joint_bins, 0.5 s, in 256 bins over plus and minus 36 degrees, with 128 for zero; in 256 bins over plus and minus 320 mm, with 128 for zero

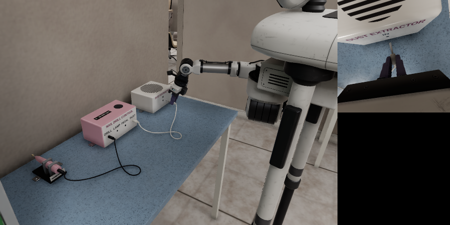R joints 73 89 -90 106 81 -72 -155, 775 -152 53, 33 5 -94, 17 -99 1, 13. Torso joints 640. Base. Camera -17 759 648, 59 -65 -48, -74 -67 0

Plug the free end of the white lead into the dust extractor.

123 126 129 121 128 129 125 0 128 128 128 128
